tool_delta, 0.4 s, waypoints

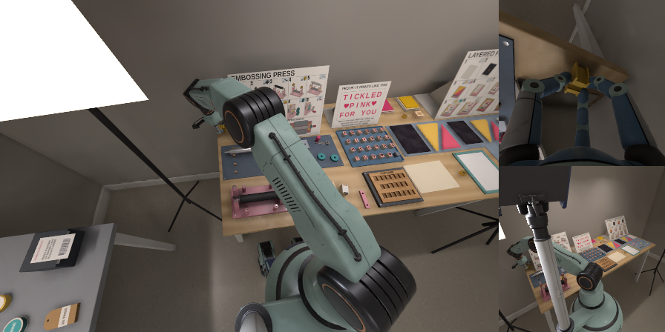R -140 655 581, 17 95 27, -13 -25 96, 19, tips 0 -26 148, 10 8 147, -11 8 147. Base. Camera 694, 0 88 48, 100 0 0

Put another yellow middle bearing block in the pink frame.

R478370405514502553485t500517493i497490496m503490496 B500500500
